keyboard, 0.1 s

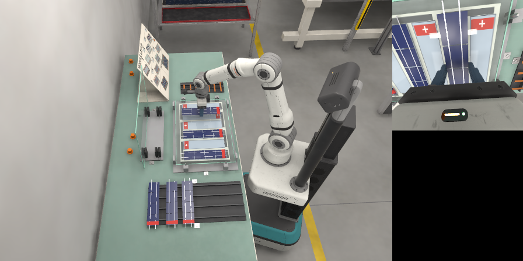R 27 1254 1107, -1 100 -1, -6 1 100, 51. Base. Camera 1322, 0 79 61, 100 0 0

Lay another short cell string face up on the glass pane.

> d1 f2 x4
